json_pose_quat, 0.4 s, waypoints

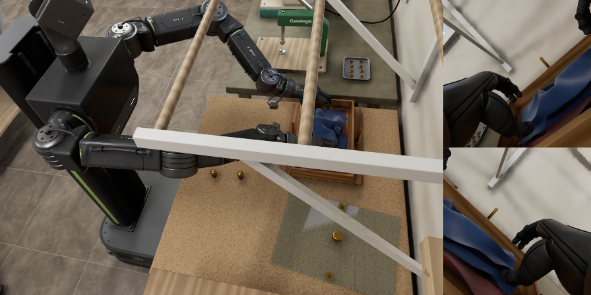R 727 41 60, 55 8 -83, 82 12 56, 45, tips 12 10 104, 20 68 105, 6 68 106, -8 34 56, -18 33 50. L 701 227 63, 54 0 -84, -84 0 -54, 42, tips 13 -11 104, 20 -67 105, 5 -66 105, -8 -34 56, -18 -33 50. Base. Camera 665 -599 937, -23 56 -79, 97 23 -12
{"right": {"position": [0.727, 0.041, 0.060], "rotation": [0.191, 0.627, 0.723, 0.219], "gripper": 0.045, "thumb": [0.012, 0.010, 0.104], "index": [0.020, 0.068, 0.105], "middle": [0.006, 0.068, 0.106], "ring": [-0.008, 0.034, 0.056], "little": [-0.018, 0.033, 0.050]}, "left": {"position": [0.701, 0.227, 0.063], "rotation": [0.200, -0.678, 0.678, -0.200], "gripper": 0.042, "thumb": [0.013, -0.011, 0.104], "index": [0.020, -0.067, 0.105], "middle": [0.005, -0.066, 0.105], "ring": [-0.008, -0.034, 0.056], "little": [-0.018, -0.033, 0.050]}, "base": [0.000, 0.000, 0.000]}

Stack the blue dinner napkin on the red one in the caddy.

{"right": {"position": [0.715, 0.036, 0.148], "rotation": [0.178, 0.626, 0.731, 0.205], "index": [0.020, 0.069, 0.105], "middle": [0.006, 0.067, 0.105], "little": [-0.018, 0.033, 0.049]}, "left": {"position": [0.706, 0.231, 0.151], "rotation": [0.186, -0.697, 0.667, -0.187], "middle": [0.006, -0.066, 0.106]}}
